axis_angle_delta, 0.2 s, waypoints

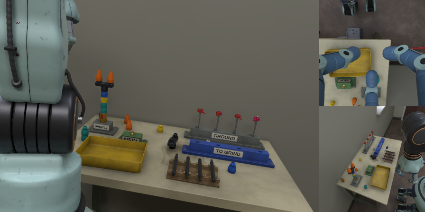R 236 103 364, -20 0 -98, 50 86 -10, 36, tips 0 -26 146, 22 13 146, -22 13 146. Base. Camera -378 -228 469, 95 8 -31, 12 -99 10

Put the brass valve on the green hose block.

position: 0.0 -0.1 0.1; rotation: 0.38 0.92 0.11 0.2; gripper: 3.6; thumb: 0.0 0.0 -0.1; index: 0.0 0.0 0.0; middle: 0.0 0.0 0.0
base: -0.2 1.8 0.0
